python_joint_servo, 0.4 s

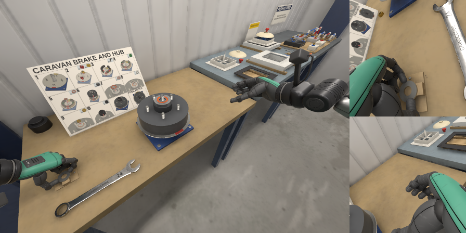R joints 36 75 -29 119 62 -36 85, 560 -220 208, 31 75 -58, 92 -39 -1, 75, tips 15 2 125, 21 91 125, 4 92 126, -12 92 122, -28 93 108. L joints -31 41 36 124 74 -68 -36, 345 380 8, 1 0 -100, -84 54 -1, 18, tips 17 -23 107, 17 -68 108, 6 -44 68, -10 -40 61, -21 -40 55. Torso joints 229. Base. Head 0 36. Camera 149 0 484, 72 0 -69, 0 -100 0
right.servo_j([0.636, 1.306, -0.505, 2.070, 1.087, -0.627, 1.492])
right.gripper.move(0.075)
right.move_thumb(0.015, 0.002, 0.125)
right.move_index(0.021, 0.091, 0.125)
right.move_middle(0.004, 0.092, 0.126)
right.move_ring(-0.012, 0.092, 0.122)
right.move_little(-0.028, 0.093, 0.108)
left.servo_j([-0.541, 0.713, 0.635, 2.166, 1.283, -1.178, -0.625])
left.gripper.move(0.018)
left.move_thumb(0.017, -0.023, 0.107)
left.move_index(0.017, -0.068, 0.108)
left.move_middle(0.006, -0.044, 0.068)
left.move_ring(-0.010, -0.040, 0.061)
left.move_little(-0.021, -0.040, 0.055)
torso.move(0.229)
base.move(0.000, 0.000, 0.000)
head.move(-0.001, 0.620)

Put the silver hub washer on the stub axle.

right.servo_j([0.636, 1.307, -0.505, 2.070, 1.088, -0.626, 1.491])
right.move_index(0.022, 0.092, 0.125)
right.move_ring(-0.012, 0.093, 0.122)
left.servo_j([-0.514, 0.751, 0.666, 2.230, 1.281, -1.231, -0.506])
left.gripper.move(0.003)
left.move_thumb(0.017, -0.026, 0.105)
left.move_index(0.018, -0.064, 0.106)
left.move_middle(0.006, -0.044, 0.066)
left.move_ring(-0.010, -0.042, 0.059)
left.move_little(-0.021, -0.040, 0.054)
